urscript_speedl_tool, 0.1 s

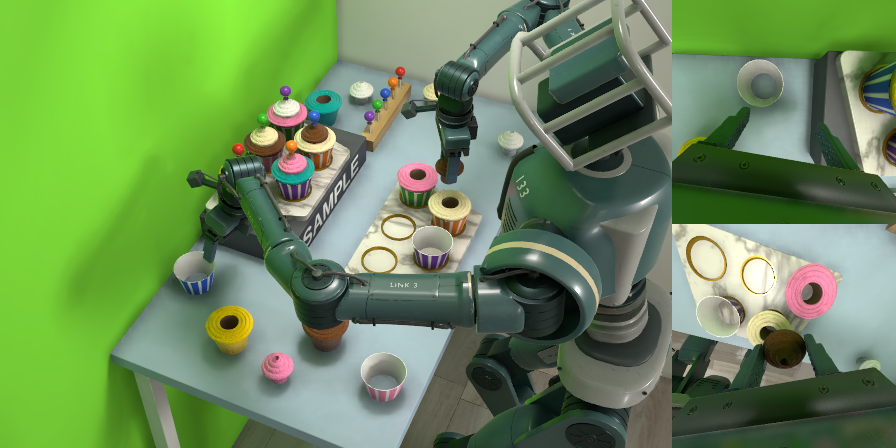R 202 1228 1350, 0 100 1, -8 -1 100, 55. L -226 1268 1193, -24 96 17, 60 1 80, 91. Base. Camera 1381, -1 72 70, 100 2 0

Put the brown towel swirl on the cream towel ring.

speedl(in_tool([-0.019, -0.083, 0.020, 0.00, 0.00, 0.00]), a=5) # right
rq_move(133) # right
speedl(in_tool([0.144, -0.132, 0.075, 0.02, 0.11, -0.20]), a=5) # left
rq_move(44) # left
set_base([0.000, 0.000, 0.00])
